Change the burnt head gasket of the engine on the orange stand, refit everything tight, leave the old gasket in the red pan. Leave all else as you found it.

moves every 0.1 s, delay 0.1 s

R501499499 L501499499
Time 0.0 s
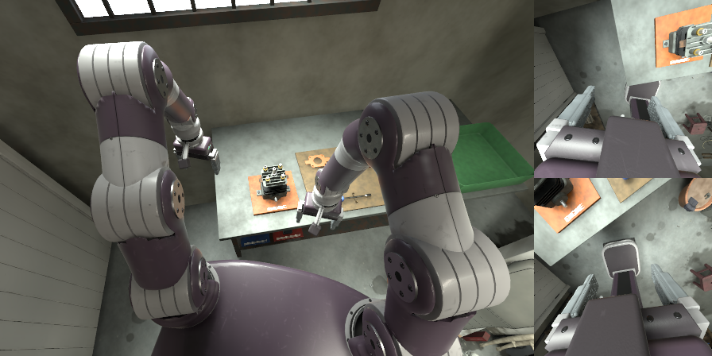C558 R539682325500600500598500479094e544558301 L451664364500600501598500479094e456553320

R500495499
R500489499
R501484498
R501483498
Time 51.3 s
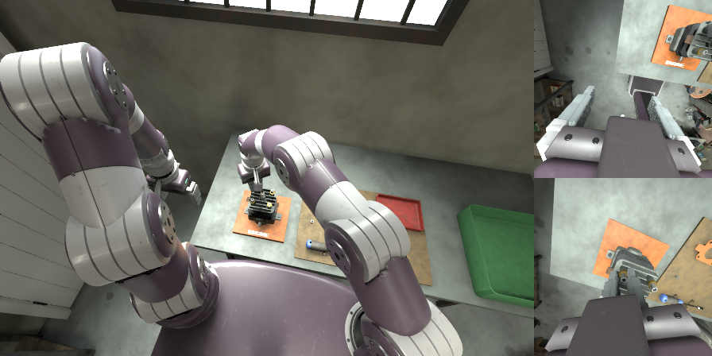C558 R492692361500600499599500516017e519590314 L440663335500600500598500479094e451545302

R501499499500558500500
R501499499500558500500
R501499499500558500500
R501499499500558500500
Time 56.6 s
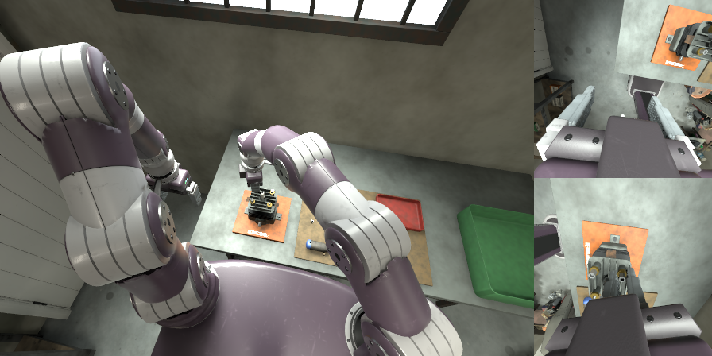C558 R492692361501600500511500599017e519590314 L440663335500600500598500479094e451545302

R501499499500558500500
R501499498500558500500
R500499498500558500500
R500499499500559500500
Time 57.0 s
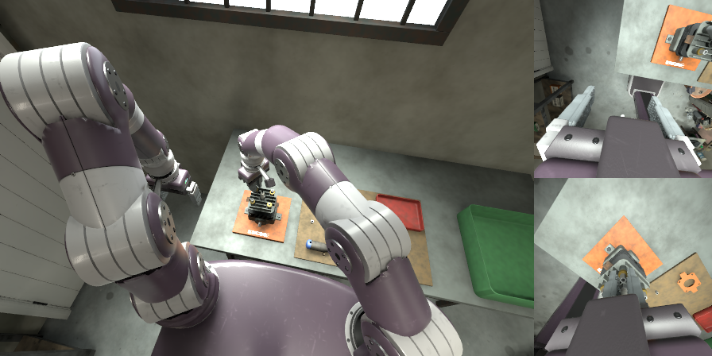C558 R492692361500600500583500555017e519590314 L440663335500600500598500479094e451545302

R501499499500559501500
R501499499500558501500
R501499499500557500500
R501499499500558500500
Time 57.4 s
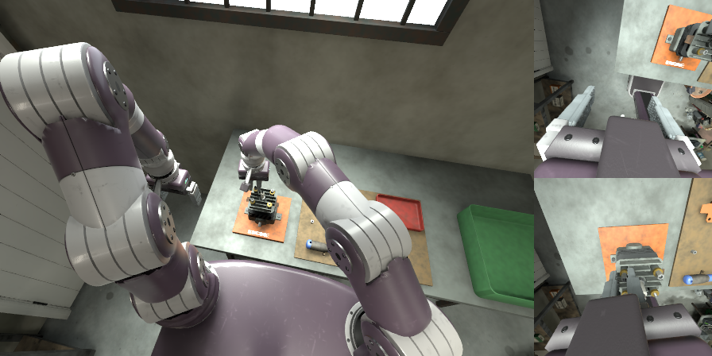C558 R492692361499600499596500471017e519590314 L440663335500600500598500479094e451545302

R500499499500558500500
R501499499500558500500
R501499499500558500500
R501499499501558500500
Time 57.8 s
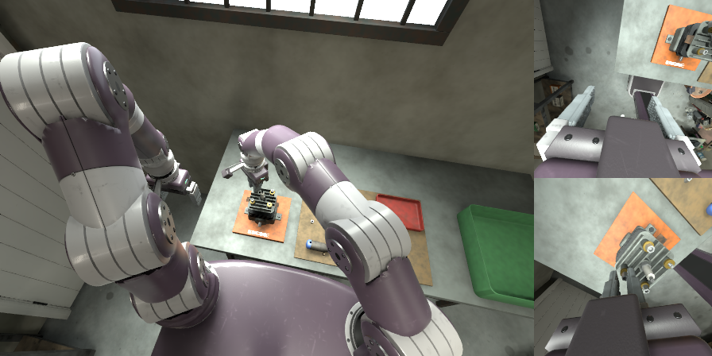C558 R492692362500600500540500408017e519590314 L440663335500600500598500479094e451545302

R501499498501554500500
R500498498500534501500
R500498499500512501500
R501499499500502500500
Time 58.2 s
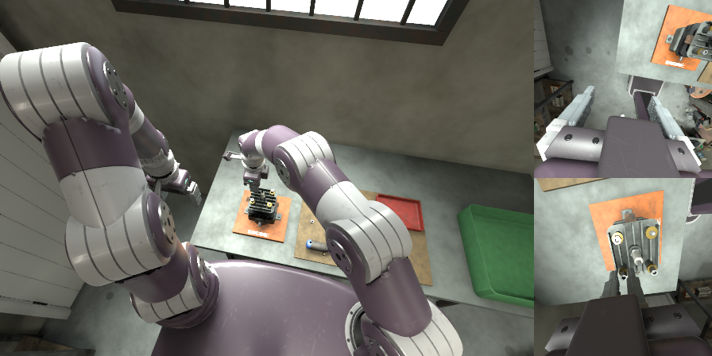C558 R492692361499600500478500402017e519590314 L440663335500600500598500479094e451545302

hold
hold
R501499499501475500483
R501499499501451500500
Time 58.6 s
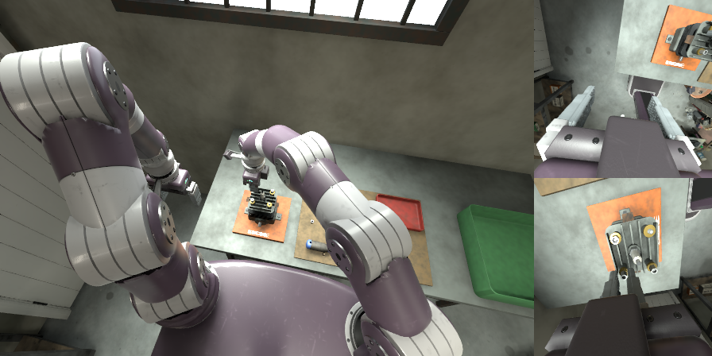C558 R492692361500600500491500400010e519590314 L440663335500600500598500479094e451545302

R501499501500442500500
R501499501500441500500
R500499501501441500500
R500499501501441500500
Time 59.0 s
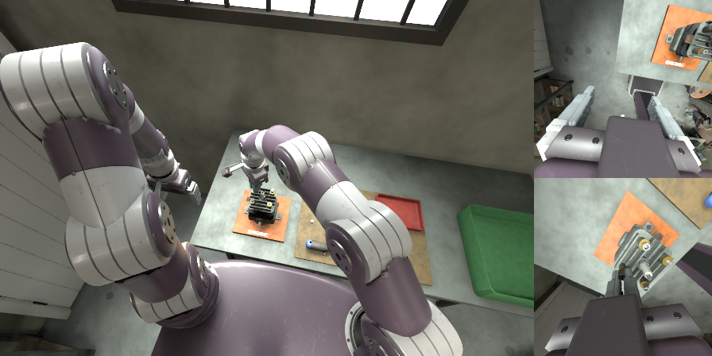C558 R492692361500600499570500428009e519590314 L440663335500600501598500479094e451545302

R500499502500441500500
R500499502500441501500
R500499502501441501500
R499499502501441501500
